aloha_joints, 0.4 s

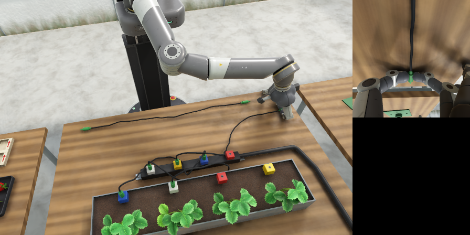R joints 0 114 97 72 97 -86 103, 583 481 824, -1 31 -95, -99 14 5, 6, tips 0 -17 156, 30 122 159, 0 13 159, -30 121 161. Torso joints 872. Base. Camera 1091 -137 1621, -61 15 -78, 30 95 -5
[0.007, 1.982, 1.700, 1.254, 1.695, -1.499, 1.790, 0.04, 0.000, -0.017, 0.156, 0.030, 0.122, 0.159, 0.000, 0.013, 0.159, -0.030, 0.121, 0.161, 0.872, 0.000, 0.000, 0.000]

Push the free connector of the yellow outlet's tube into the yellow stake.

[0.024, 1.959, 1.696, 1.285, 1.722, -1.519, 1.812, 0.00, 0.000, 0.002, 0.145, 0.030, 0.112, 0.167, 0.000, -0.017, 0.139, -0.030, 0.109, 0.169, 0.872, 0.000, 0.000, 0.000]
